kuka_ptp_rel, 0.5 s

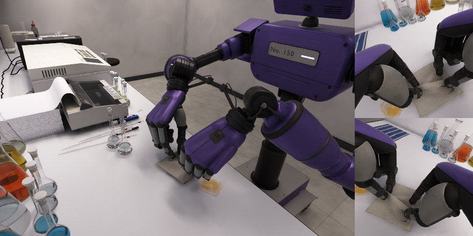R joints 73 19 -61 91 50 -74 59, 862 32 37, -8 33 -94, 99 17 -2, 4, tips 26 60 218, 27 104 219, 11 77 130, -18 70 115, -37 68 104. L joints 59 24 -39 99 42 -90 55, 859 135 34, -7 -34 -94, -100 -4 9, 0, tips 28 -69 215, 29 -95 217, 12 -79 110, -18 -75 98, -39 -73 89. Torso joints 396. Camera 1256 593 583, -50 -71 -50, -83 56 4

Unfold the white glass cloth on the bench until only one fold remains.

R: PTP_REL {A1 0.33, A2 0.00, A3 0.21, A4 0.38, A5 0.02, A6 -0.51, A7 0.26}
R: GRIP(23.0)
R: SET_thumb({thumb_x -0.2, thumb_y -10.7, thumb_z 0.0})
R: SET_index({index_x -1.1, index_y 10.4, index_z -0.2})
L: PTP_REL {A1 1.13, A2 -0.26, A3 0.36, A4 0.06, A5 0.56, A6 -1.25, A7 0.14}
